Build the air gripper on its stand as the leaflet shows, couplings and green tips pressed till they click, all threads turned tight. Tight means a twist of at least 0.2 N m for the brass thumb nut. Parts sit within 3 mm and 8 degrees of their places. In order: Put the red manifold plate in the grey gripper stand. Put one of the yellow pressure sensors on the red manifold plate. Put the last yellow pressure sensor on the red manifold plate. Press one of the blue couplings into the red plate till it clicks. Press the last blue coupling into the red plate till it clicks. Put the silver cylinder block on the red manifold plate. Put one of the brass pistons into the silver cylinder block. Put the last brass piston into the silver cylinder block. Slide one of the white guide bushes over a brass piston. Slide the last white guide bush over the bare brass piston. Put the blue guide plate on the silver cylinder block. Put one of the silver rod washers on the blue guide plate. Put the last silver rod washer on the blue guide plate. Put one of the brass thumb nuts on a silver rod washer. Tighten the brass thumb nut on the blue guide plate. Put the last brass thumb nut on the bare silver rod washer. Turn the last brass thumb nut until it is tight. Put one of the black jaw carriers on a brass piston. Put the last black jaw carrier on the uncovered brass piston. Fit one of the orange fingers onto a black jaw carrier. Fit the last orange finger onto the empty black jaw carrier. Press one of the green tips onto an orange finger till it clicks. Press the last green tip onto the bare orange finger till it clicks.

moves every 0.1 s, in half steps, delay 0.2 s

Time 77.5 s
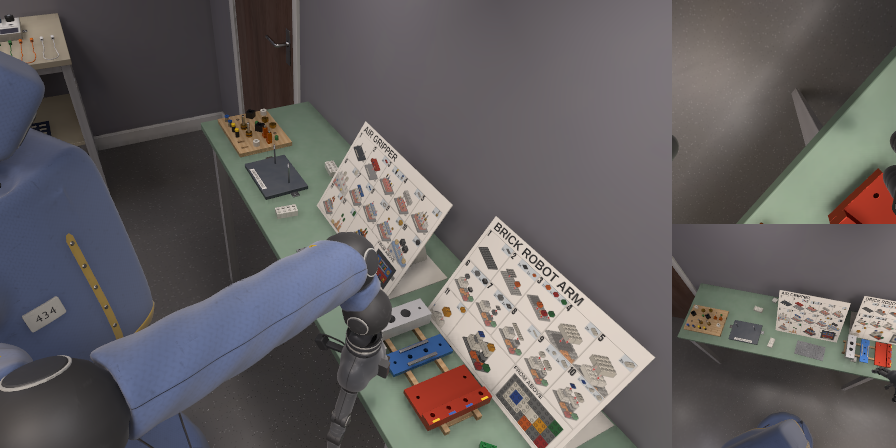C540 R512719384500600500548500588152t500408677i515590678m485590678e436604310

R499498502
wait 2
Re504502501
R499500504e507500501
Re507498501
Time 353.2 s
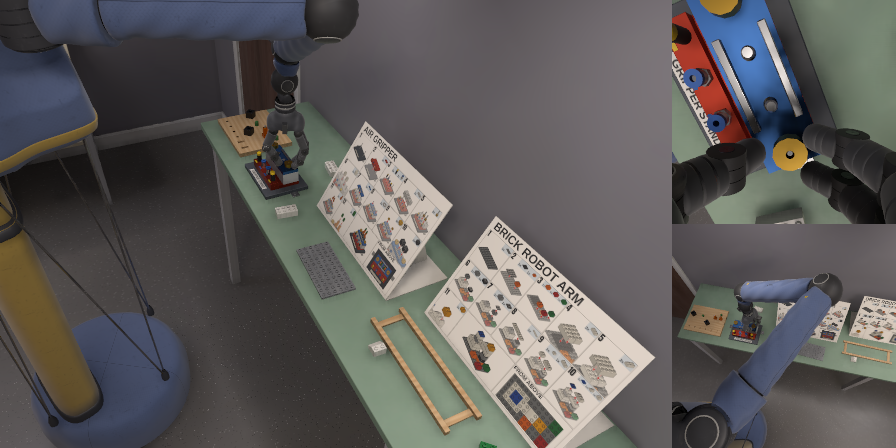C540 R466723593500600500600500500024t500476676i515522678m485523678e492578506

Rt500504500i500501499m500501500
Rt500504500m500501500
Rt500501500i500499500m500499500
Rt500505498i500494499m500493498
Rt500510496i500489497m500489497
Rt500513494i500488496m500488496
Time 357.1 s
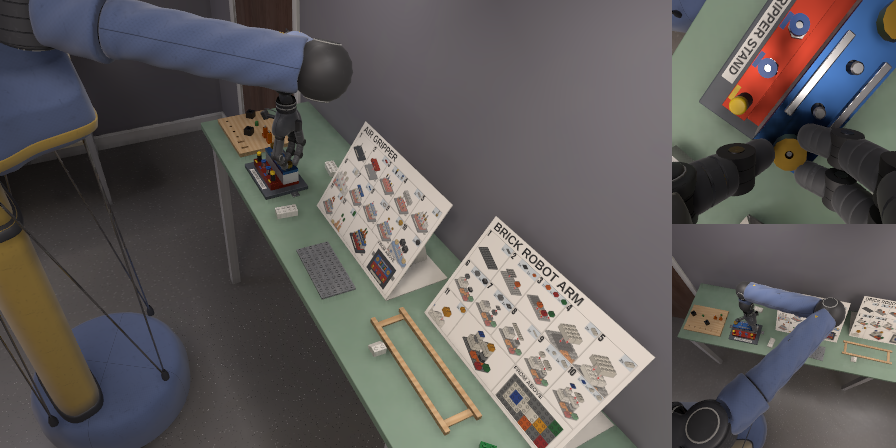C540 R466724592500600500565500576015t500482676i515519677m485519677e490603494

R496496502500538500500
hold
hold
Rt500510496i500492498m500492497
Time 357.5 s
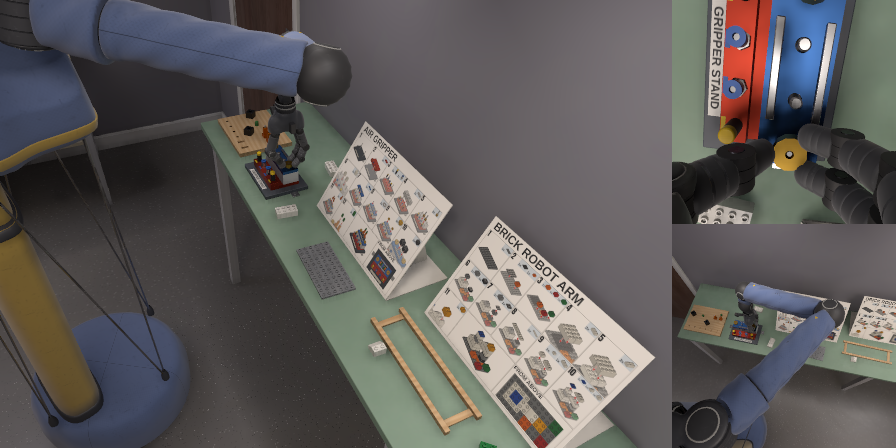C540 R466724592500600499587500549015t500482676i515520677m485519678e490605494

Rt500504498i500497499m500497499
Rt500499500i500501500m500501500
Rt500498500i500502500m500502500
Rt500497500i500503500m500503500
R497496500i500503500
Rt500498500
Rm500501500
R497496500500496500500t500498500i500499500
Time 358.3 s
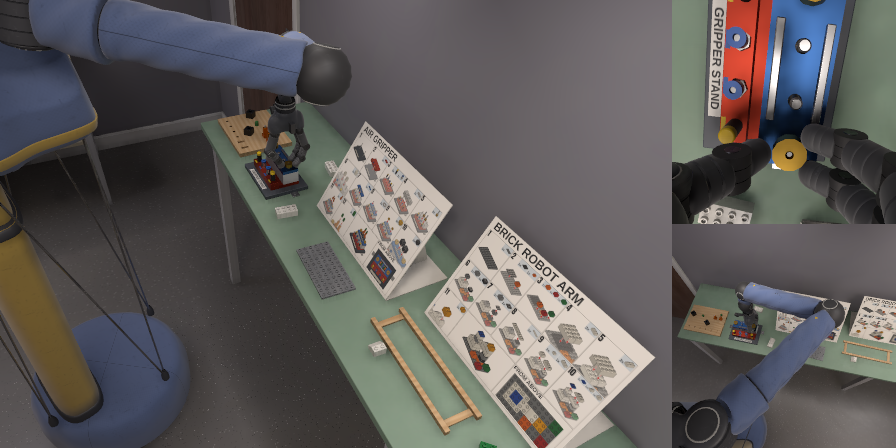C540 R466723592500600500587500550023t500478676i515523678m485523678e490605494

R498492499500464500500t500498500i500500501
R498488499500426500500t500498500e502484497
R498490499500408500500i500501500e504478495
R501490498500402500500t500499500e502482497
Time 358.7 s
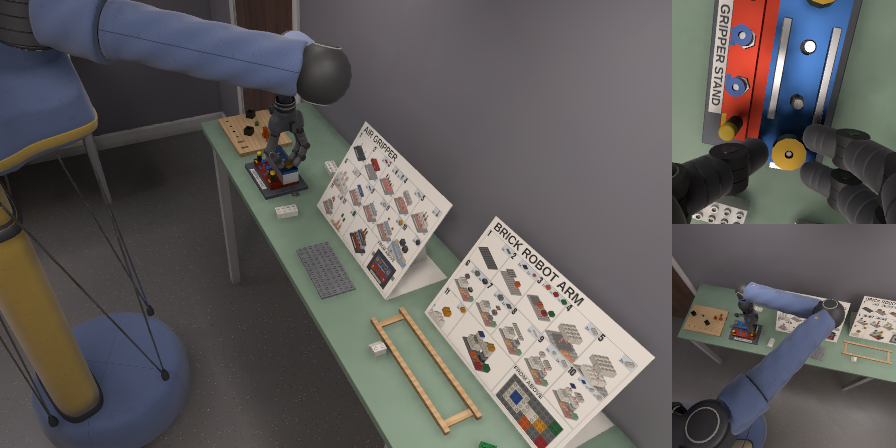C540 R466723592500600500576500565025t500476676i515524678m485524678e490603494

R500494497500404500500e501488498
R500496500500408500500
R500496500500408500500
R500496500500410500500e501488506
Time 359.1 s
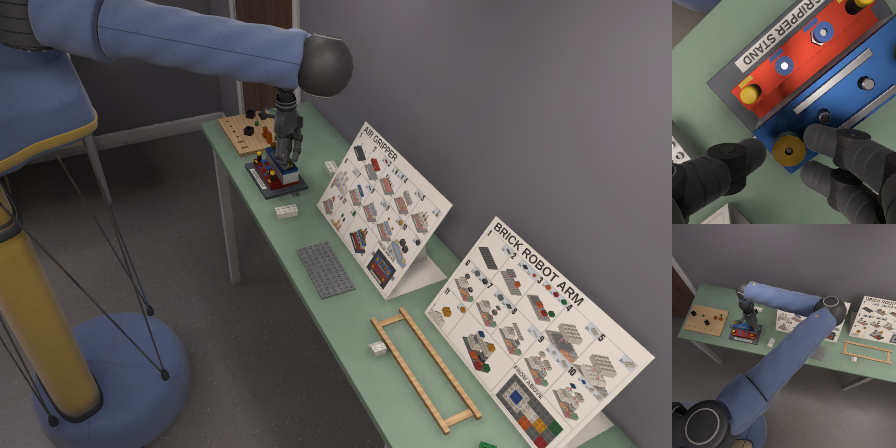C540 R466722592500600500512500599027t500475676i515524678m485524678e490600494

R500498503500408500500
R500496503501406498500
R499498502501406498500e501488506
R499496502500404500500
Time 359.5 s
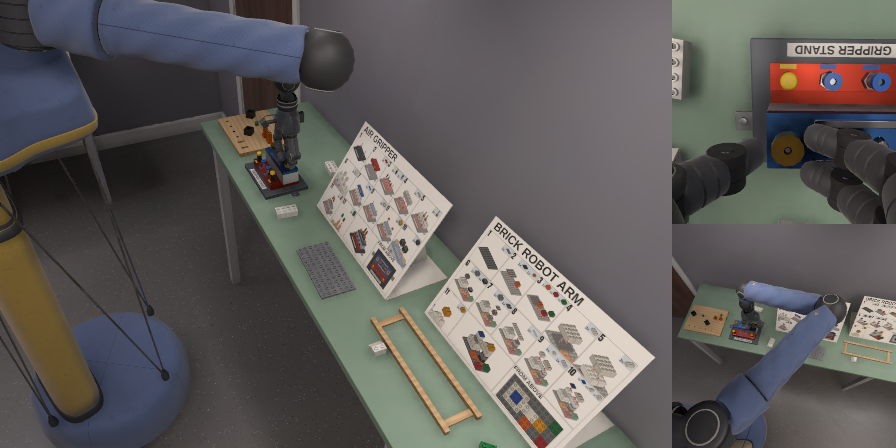C540 R467722592499600500445500584027t500475676i515524678m485524678e491598495

R498496503498402499500
R498498503498404499500
R496498505500406500500e502484507
R496498505500404500500
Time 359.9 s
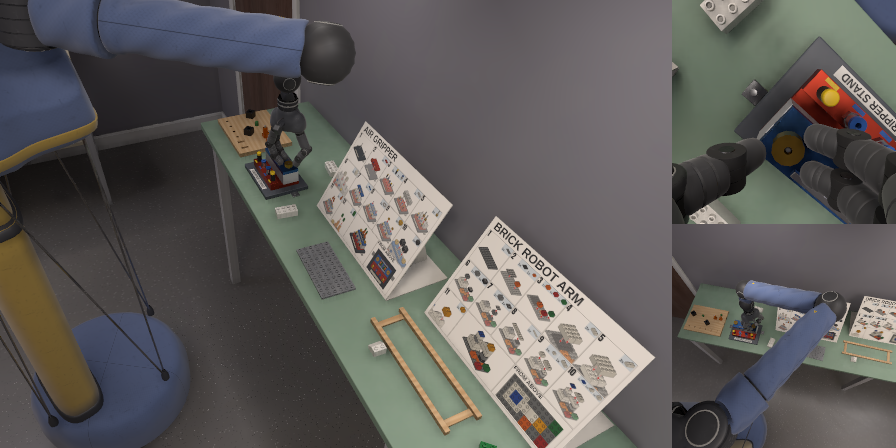C540 R467722592500600500403500525027t500475676i515524678m485524678e491595497

R496496505500404500500
R494496501500402500500
R494496501500404500500e501486506
R496496502501404498500
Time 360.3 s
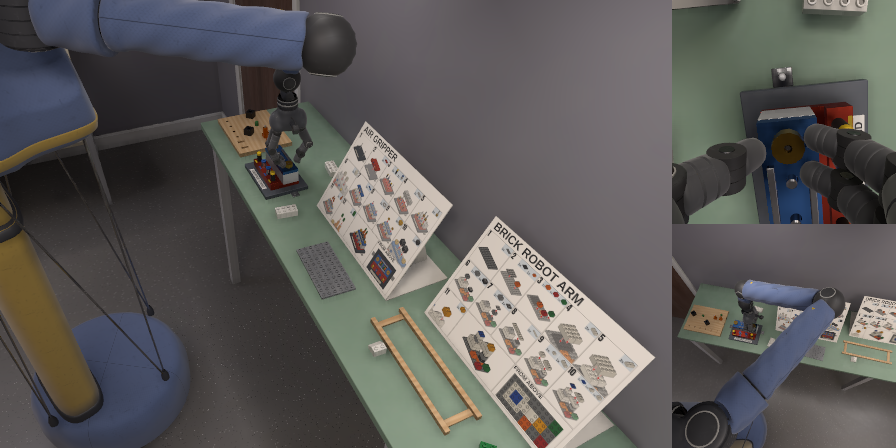C540 R467722593499600499411499454027t500475676i515524678m485524678e492592499

R495498503501404498500e501486506
R494498501500404500500
R494496501500404500500e501484506
R494496501500402500500
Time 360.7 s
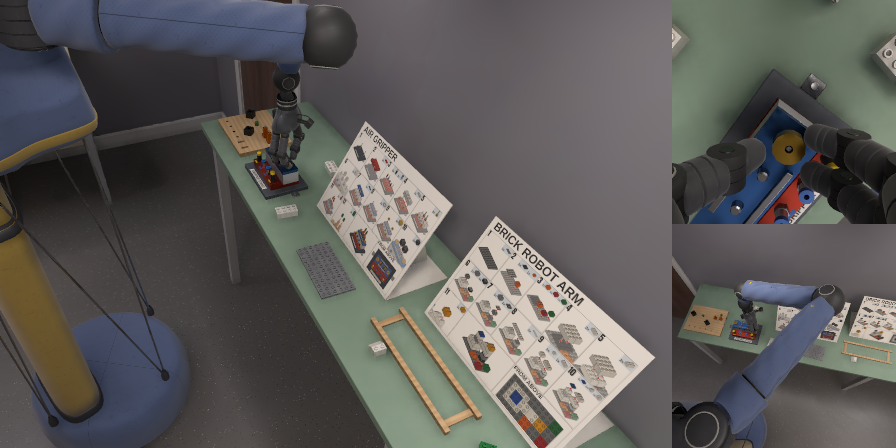C540 R467722594500600500465500406027t500475676i515524678m485524678e492588501

R493498499500404500500
R494498498500404500500e501484506
R494500498500404500500
R494502498500402500500
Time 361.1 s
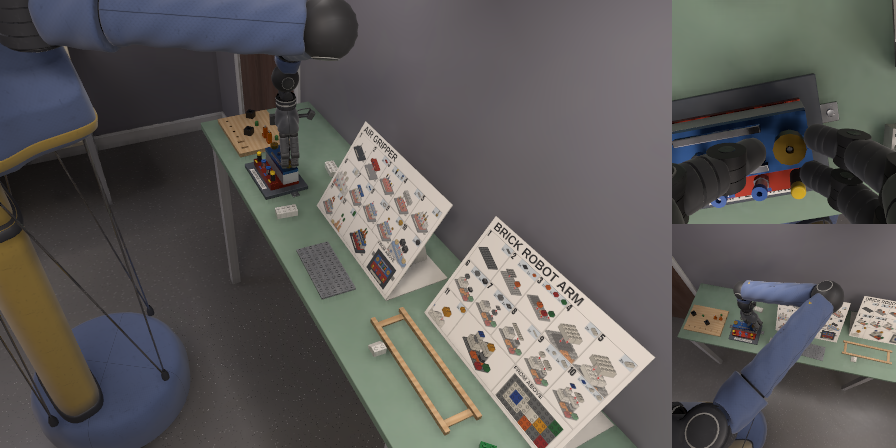C540 R466722594500600500537500407027t500475676i515524678m485524678e492584503

R495504496500406500500
R497506498500420500500e500490510
R496502499500458500500
R496500499500488500500
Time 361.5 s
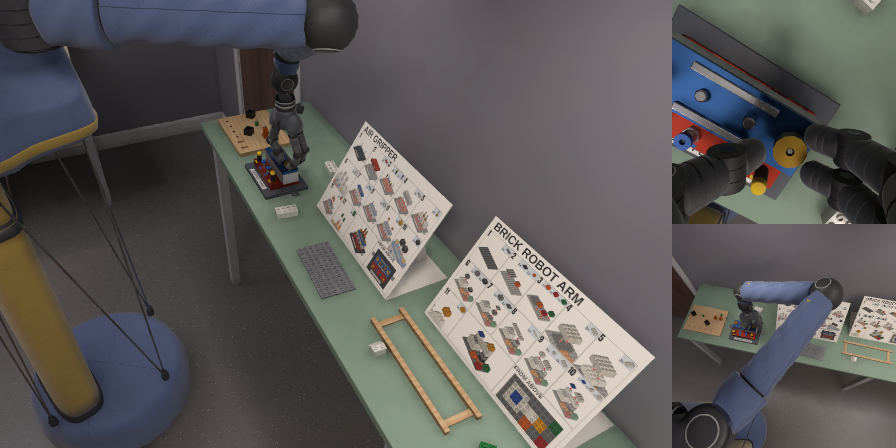C540 R466723593500600500589500455027t500475676i515524678m485524678e492581505

Rt500499501
hold
Rt500503501i500495500m500496500
Rt500504500
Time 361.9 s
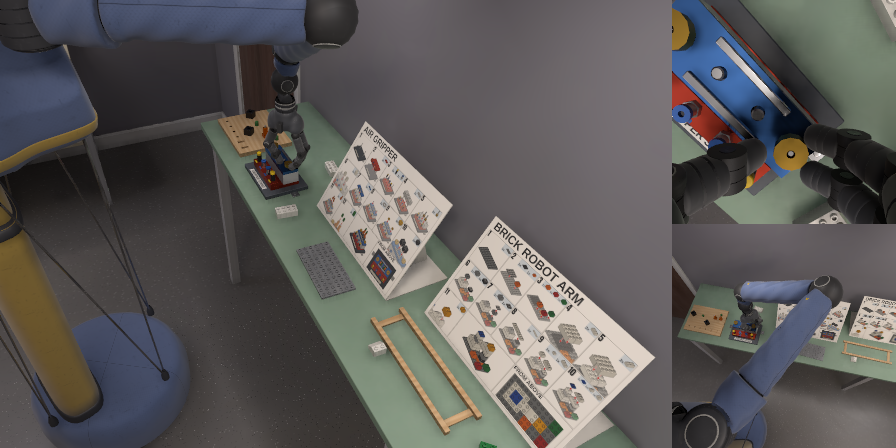C540 R466723593499600500594501466026t500476676i515524678m485524678e492581505

R497500500t500504500m500496500
Rt500505500i500501500m500501500
Rt500505500i500501500
hold
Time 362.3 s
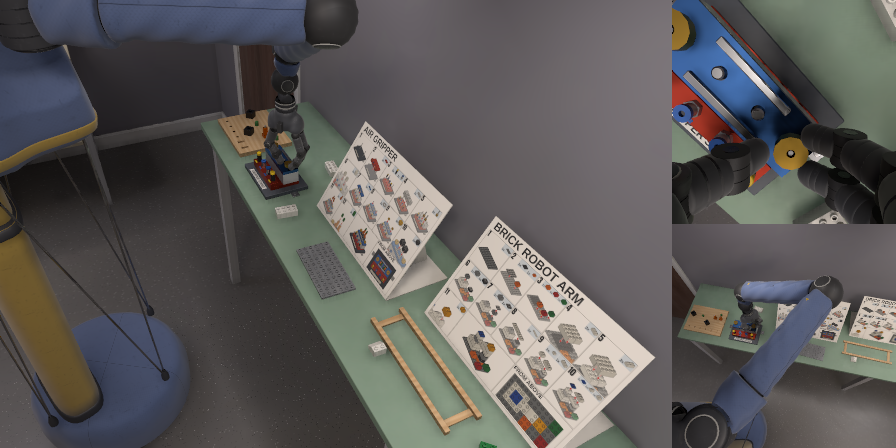C540 R466723593499600500594501466020t500479677i515522678m485522678e492581505

Rt500505500
Rt500502499i500497499m500497499
Rt500511496i500490497m500490497
Rt500518491i500483494m500483494
R497500500498516499500t500523489i500481493m500482493
R499498502498552499500m500485494
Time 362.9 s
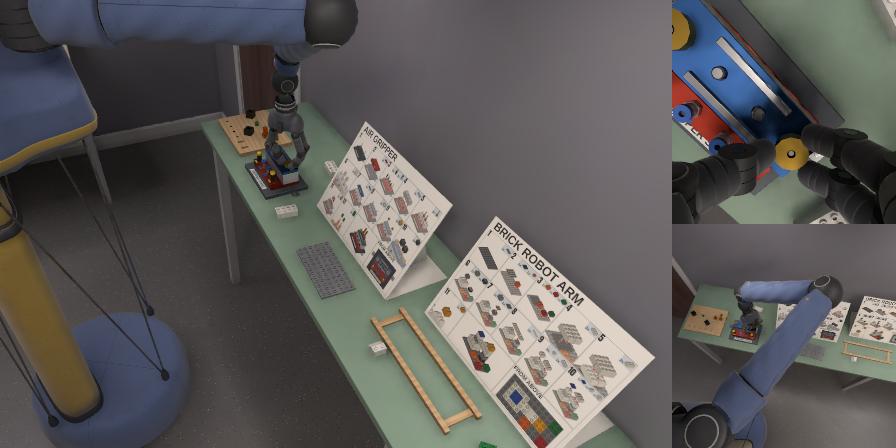C540 R466724593499600500594501466015t500483676i515521678m485520677e492581505

R500498503500582500500m500485495
R500498500501592498500e500518487
R500498500501592498500
R500498500500594500500
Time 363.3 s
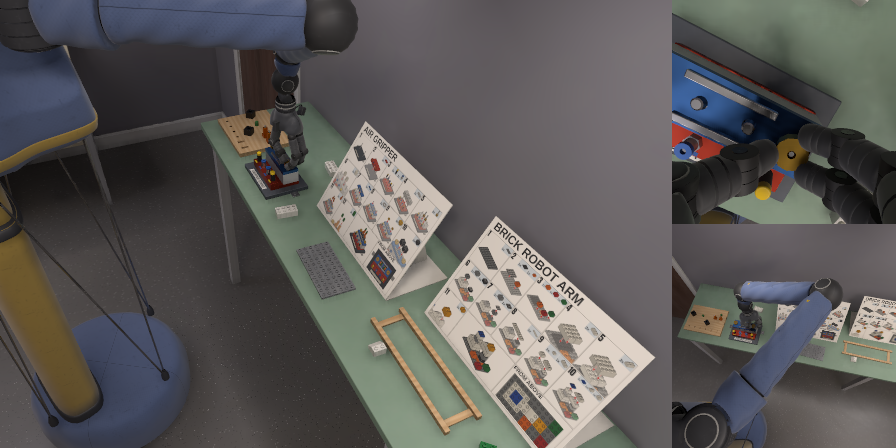C540 R466724594500600500564500423013t500484675i515519677m485519677e492584504

R500498500500594500500e499520492
R498498499498592499500
R500498497500594500500
R498498496500594500500e499516489
